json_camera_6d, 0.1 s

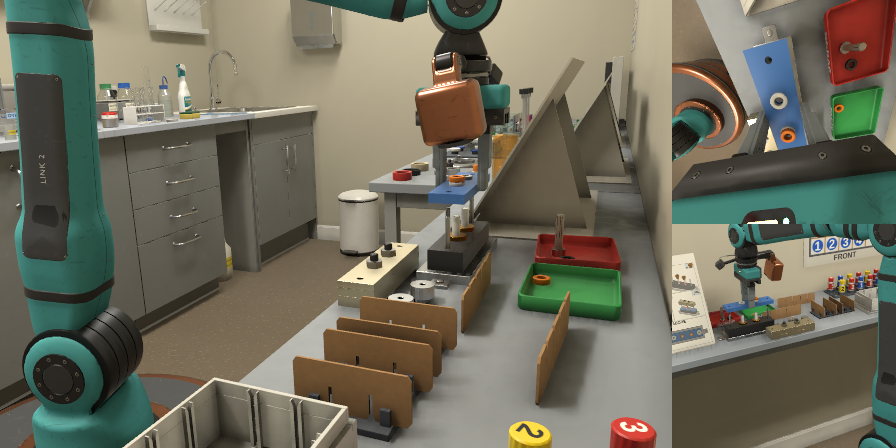R 166 -56 758, 4 97 24, 91 7 -42, 43. Camera 244, -4 -97 -24
{"arm": {"position": [0.166, -0.056, 0.758], "rotation": [0.420, -0.234, 0.877, 0.906, 0.065, -0.417], "gripper": 0.043}}

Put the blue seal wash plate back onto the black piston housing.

{"arm": {"position": [0.165, -0.053, 0.760], "rotation": [0.424, -0.234, 0.875, 0.905, 0.067, -0.421], "gripper": 0.034}}
